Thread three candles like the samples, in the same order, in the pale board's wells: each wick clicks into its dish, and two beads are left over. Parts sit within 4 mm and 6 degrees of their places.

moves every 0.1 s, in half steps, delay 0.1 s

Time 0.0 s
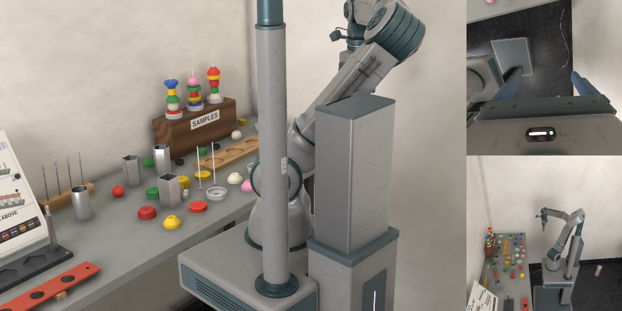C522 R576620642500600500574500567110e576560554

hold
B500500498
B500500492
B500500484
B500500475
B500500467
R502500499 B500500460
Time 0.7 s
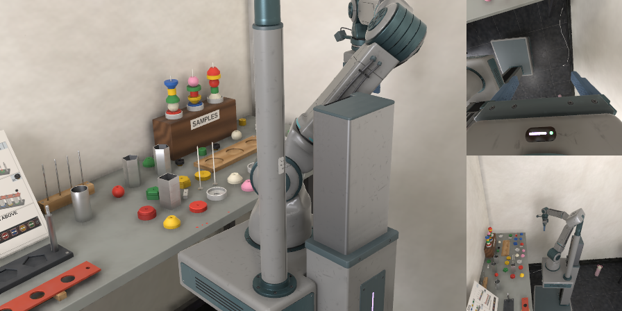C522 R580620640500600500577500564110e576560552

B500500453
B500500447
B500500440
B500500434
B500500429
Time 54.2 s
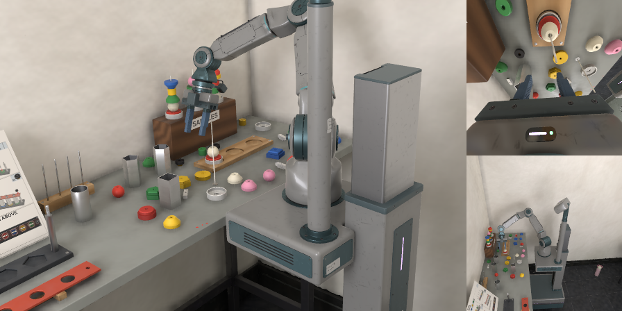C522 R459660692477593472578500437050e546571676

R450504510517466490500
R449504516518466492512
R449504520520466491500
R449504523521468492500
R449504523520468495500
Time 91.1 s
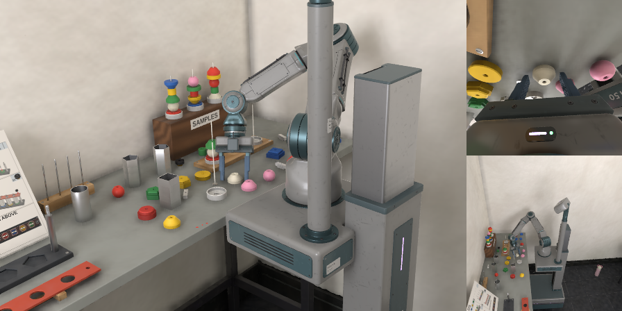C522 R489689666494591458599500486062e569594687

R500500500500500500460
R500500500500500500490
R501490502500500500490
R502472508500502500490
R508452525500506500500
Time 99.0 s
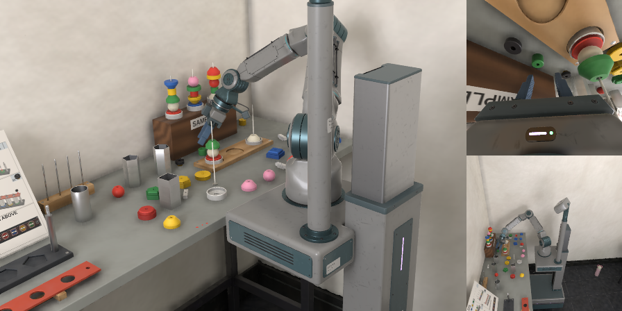C522 R461677721446584498505500400043e560585685

R499518522498500501500
R498532520
R499540510
R499540503
R500532500
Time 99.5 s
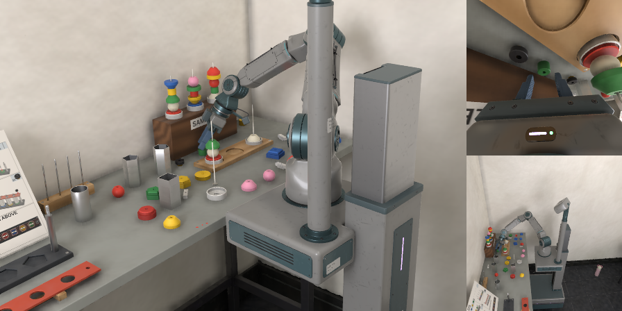C522 R461682724445584497505500400043e559590688

R500518500
R499510498
hold
hold
hold
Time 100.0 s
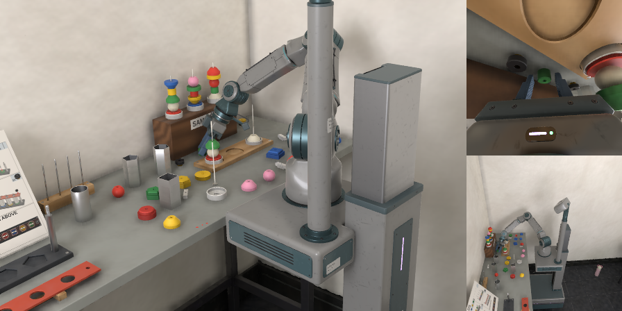C522 R461687724445584497505500400043e558593689

R502500499500500500460
R500500500500500500460
R501500502500500500461
hold
R502490499
R506470499500498500500
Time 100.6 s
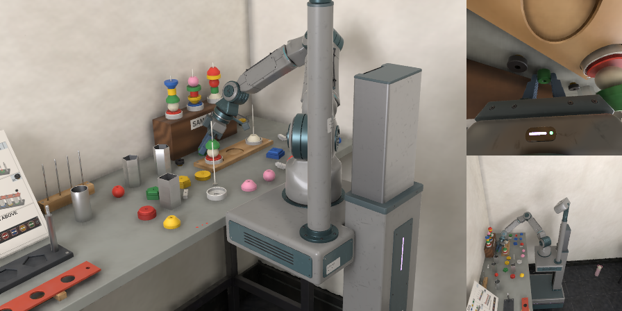C522 R461687724445584497505500400026e558593689

R518448503500492500500
R534430510500482500500
R551420519500474500500e555504487
R561420522500468500500
R569426527500464500500
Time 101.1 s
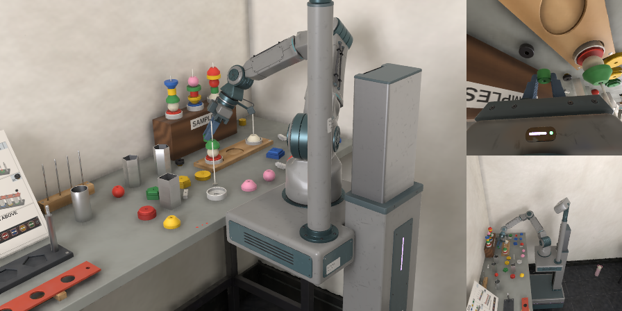C522 R466676725446584493514500401026e566590686

R570432529498462501500
R571436530498462501500
R571438530500462500500
R571438530499462498500
R571440530499462498500
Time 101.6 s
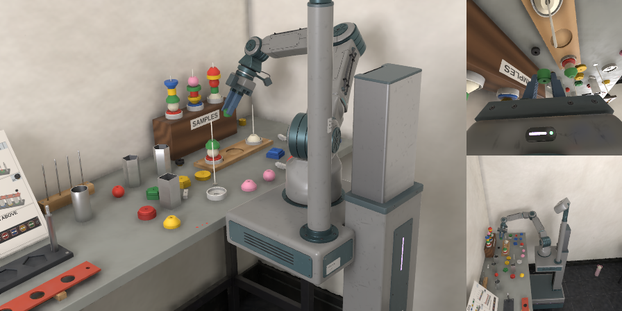C522 R486655733451584475547501412026e574594685

R571444530500462500500
R570450529500462500500
R562462527499468498500
R548478523499474498500
R534494515499482498500
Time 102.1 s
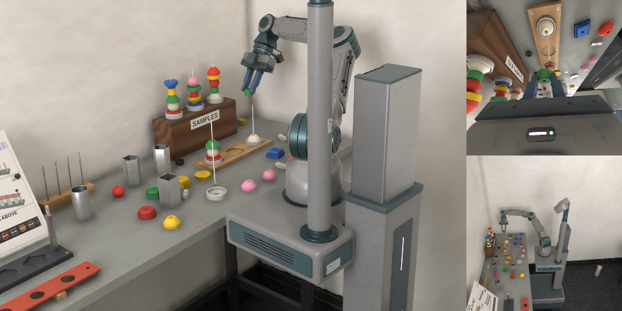C522 R504641740462584461572501431026e570596687

R521508509499488498500
R509512504500494500500
R504512502
hold
R500504500
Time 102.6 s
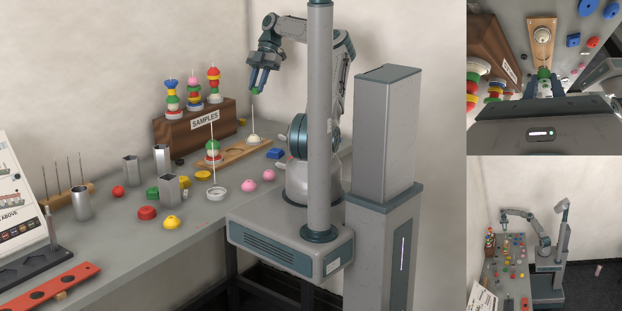C522 R510642742466584457579500439026e568599689

hold
hold
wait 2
R493502492
R488506484
R482510478
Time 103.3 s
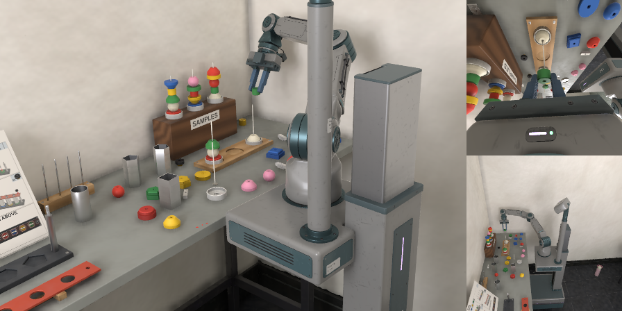C522 R509643742466584457579500438026e568599689

R481512476
R484514481
R490514487
R494516494
R496520498
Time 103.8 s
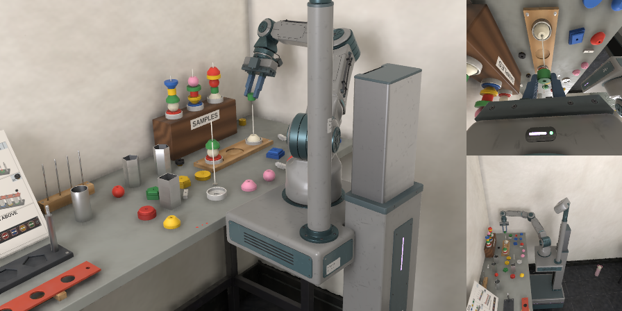C522 R505646737466584457579500438026e571598688

R499522498
R500524500
R500532500
R500552500
R500582500
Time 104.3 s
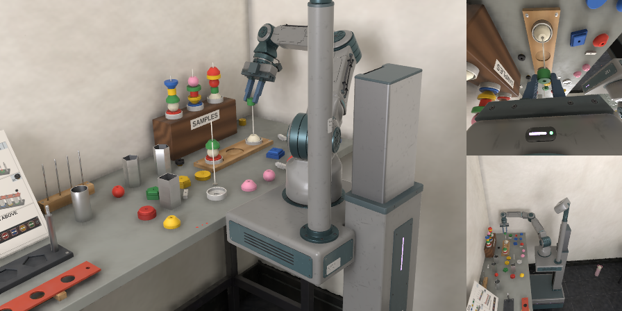C522 R505650736466584457579501438026e572600688

R498580501
R501576497
R500574500500498500500e498524508
R500558500e494514506
R499538498
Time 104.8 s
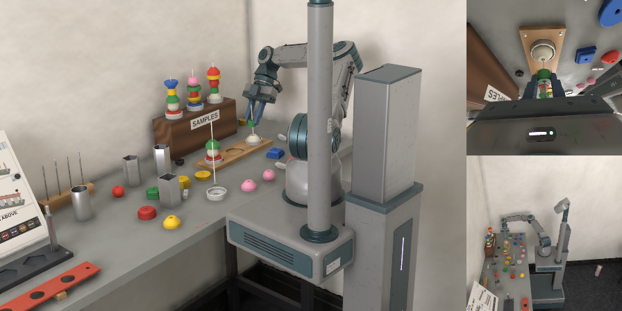C522 R505671737467584457579500439026e573608691

R499522498
R500512500500500500515
R500504500
hold
hold
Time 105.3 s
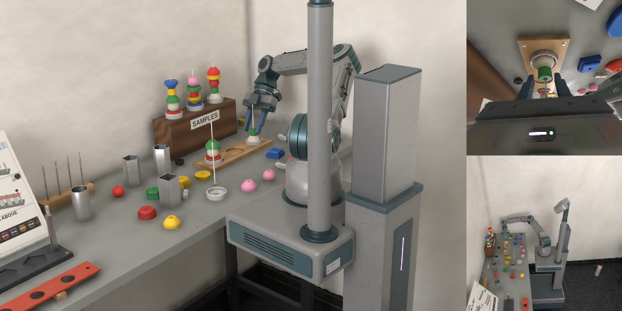C522 R505677737467584456579500439041e572610692

hold
hold
R502482503
R504464507
R505454504503500501500
R500454493502496499500
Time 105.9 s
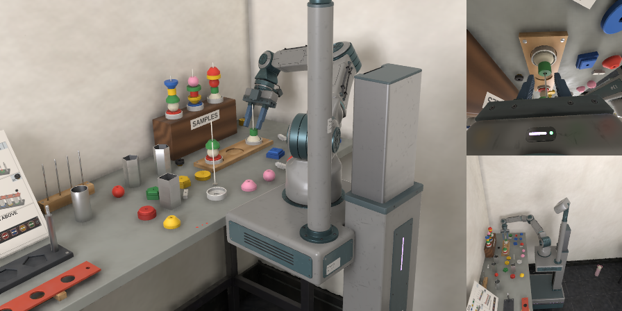C522 R505673737467584456579500439041e572608691

R492452470505488497500
R479448448507480496500
R474444432510476494500
R473442426510474494500
R480442422510472494500
